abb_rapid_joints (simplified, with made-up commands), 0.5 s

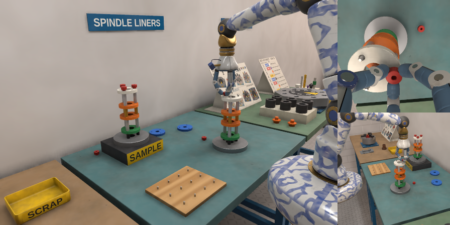R joints 33 23 26 88 -10 72 29, 519 -107 1057, -1 1 -100, 83 -56 -1, 16, tips 0 -15 146, 14 8 146, -14 8 146. Torso joints 520. Base. Camera -78 755 1289, 71 -64 -29, -68 -73 -4
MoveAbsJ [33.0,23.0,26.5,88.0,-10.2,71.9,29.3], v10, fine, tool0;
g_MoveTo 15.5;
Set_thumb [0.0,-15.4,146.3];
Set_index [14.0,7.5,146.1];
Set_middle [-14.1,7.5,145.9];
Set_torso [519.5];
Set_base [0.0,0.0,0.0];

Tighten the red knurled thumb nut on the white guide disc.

MoveAbsJ [25.8,21.5,16.7,88.6,-6.3,70.8,86.3], v80, fine, tool0;
g_MoveTo 0.7;
Set_thumb [0.0,-3.5,140.5];
Set_index [-0.6,0.4,138.2];
Set_middle [-0.1,-0.7,138.0];
Set_base [0.1,-0.1,0.0];
